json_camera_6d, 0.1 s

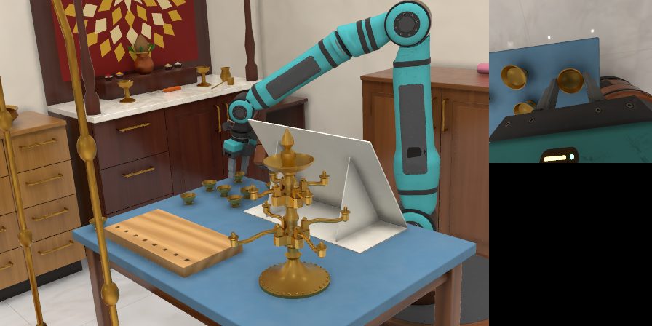R -22 32 1989, -8 90 42, 68 -26 69, 47. Base. Camera 642, -7 -95 -29
{"arm": {"position": [-0.022, 0.032, 1.989], "rotation": [-0.732, -0.341, 0.590, 0.676, -0.258, 0.690], "gripper": 0.047}, "base": [0.000, 0.000, 0.000]}

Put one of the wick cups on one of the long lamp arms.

{"arm": {"position": [-0.044, 0.007, 1.964], "rotation": [-0.722, -0.351, 0.596, 0.686, -0.255, 0.681], "gripper": 0.037}, "base": [0.000, 0.000, 0.000]}
